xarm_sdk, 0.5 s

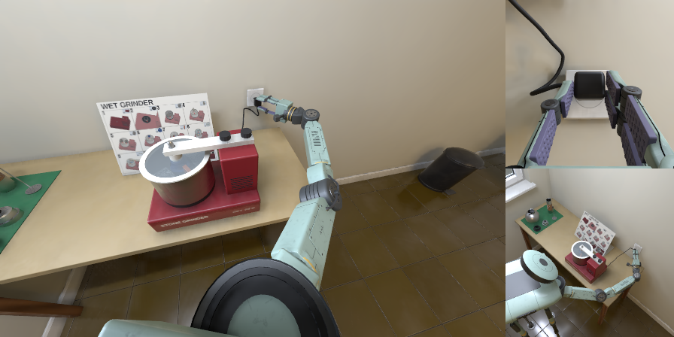R 1012 75 970, 48 88 1, 0 -1 100, 39. Base. Head 8 47. Camera 235 11 1348, 68 9 -73, 14 -99 0
arm.set_servo_cartesian([1012.4, 75.4, 970.0, 89.2, -0.1, 151.6])
arm.set_gripper_position(276)
base.move(0.0, 0.0, 0.0)
head.move(7.9, 47.0)

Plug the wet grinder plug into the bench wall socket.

arm.set_servo_cartesian([1024.4, 79.6, 969.3, 89.1, -0.2, 151.6])
arm.set_gripper_position(195)
base.move(0.0, 0.2, 0.0)
head.move(8.0, 47.0)
